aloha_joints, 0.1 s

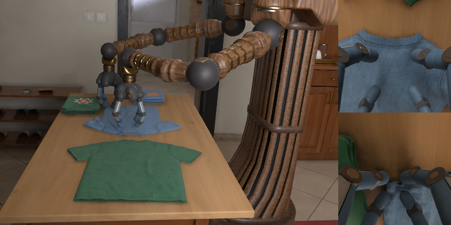R joints 31 77 -93 85 77 -85 -77, 749 -120 22, 0 0 -100, -66 75 0, 33, tips 0 -26 179, 26 0 179, 0 26 179, -27 0 179. L joints 47 76 -94 107 76 -89 -72, 650 190 46, 0 0 -100, 68 73 0, 80, tips 0 50 179, 50 1 179, 0 -50 178, -49 0 179. Torso joints 248. Base. Camera 662 1616 584, -13 -94 -33, -99 11 5
[0.827, 1.334, -1.648, 1.868, 1.318, -1.559, -1.265, 0.41, 0.000, 0.050, 0.179, 0.050, 0.001, 0.179, 0.000, -0.050, 0.178, -0.049, 0.000, 0.179, 0.541, 1.346, -1.630, 1.479, 1.351, -1.492, -1.341, 0.17, 0.000, -0.026, 0.179, 0.026, 0.000, 0.179, 0.000, 0.026, 0.179, -0.027, 0.000, 0.179, 0.248, 0.000, 0.000, 0.000]

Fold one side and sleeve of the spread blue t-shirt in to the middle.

[0.826, 1.350, -1.644, 1.872, 1.335, -1.560, -1.261, 0.41, 0.000, 0.050, 0.179, 0.050, 0.001, 0.179, 0.001, -0.049, 0.179, -0.049, 0.000, 0.179, 0.546, 1.344, -1.632, 1.480, 1.349, -1.490, -1.345, 0.20, 0.000, -0.030, 0.179, 0.030, 0.000, 0.179, 0.000, 0.030, 0.179, -0.030, 0.000, 0.179, 0.248, 0.000, 0.000, 0.000]
